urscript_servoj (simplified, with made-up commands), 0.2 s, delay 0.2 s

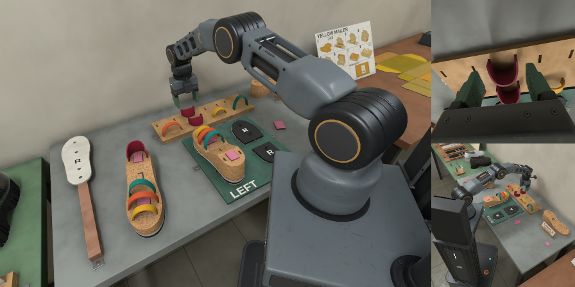R joints 40 68 48 0 64 6, 535 -396 78, -1 1 -100, -72 -69 0, 70. Torso joints 588. Base. Camera 203 361 555, 21 -72 -66, -97 -24 -5
servoj([0.6949, 1.1914, 0.8437, 0.0001, 1.1155, 0.1130])
rq_move(66)
set_torso([0.588])
set_base([0.000, 0.000, 0.0000])

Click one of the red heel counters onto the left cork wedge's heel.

servoj([0.6934, 1.2443, 0.8248, -0.0003, 1.0778, 0.1147])
set_base([0.000, 0.000, 0.0002])
